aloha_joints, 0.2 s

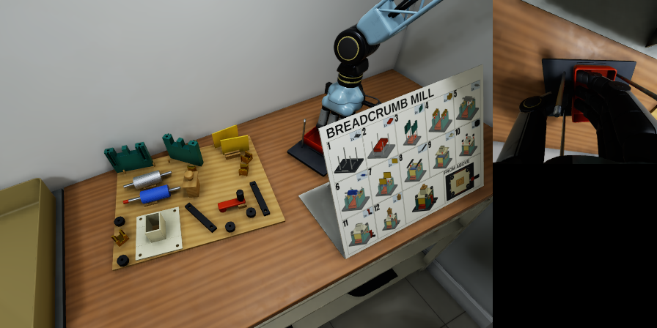R joints 44 58 36 101 -46 41 -87, 688 -186 50, -5 5 -100, -24 97 6, 0, tips 0 -12 175, 30 8 177, 0 8 177, -30 8 177. Torso joints 626. Base. Camera 220 311 653, 62 -25 -74, -45 -89 -8
[0.764, 1.006, 0.634, 1.758, -0.795, 0.723, -1.520, 0.00, 0.000, -0.012, 0.175, 0.030, 0.008, 0.177, 0.000, 0.008, 0.177, -0.030, 0.008, 0.177, 0.626, 0.000, 0.000, 0.000]

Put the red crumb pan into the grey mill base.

[0.767, 1.011, 0.640, 1.755, -0.789, 0.725, -1.526, 0.00, 0.000, 0.005, 0.167, 0.030, -0.001, 0.174, 0.000, -0.001, 0.174, -0.030, -0.001, 0.174, 0.626, 0.000, 0.000, 0.000]
